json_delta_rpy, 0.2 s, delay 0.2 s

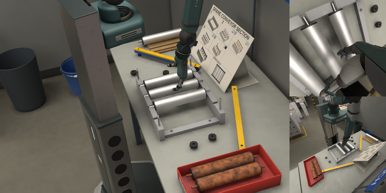R 272 -21 134, -29 67 -68, -15 -74 -66, 96, tips 15 -12 123, 24 106 124, 7 106 125. Base. Camera -418 -1425 1220, 28 75 -60, 89 -44 -12

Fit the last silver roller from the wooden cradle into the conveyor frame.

{"arm": {"position": {"x": 12.8, "y": 7.1, "z": 19.3}, "rotation": {"roll": 0.5, "pitch": -2.1, "yaw": 6.1}, "grip": 0.93, "thumb": {"thumb_x": 0.0, "thumb_y": 5.5, "thumb_z": 1.4}, "index": {"index_x": 0.0, "index_y": -3.1, "index_z": 1.5}, "middle": {"middle_x": 0.0, "middle_y": -3.0, "middle_z": 0.5}}}
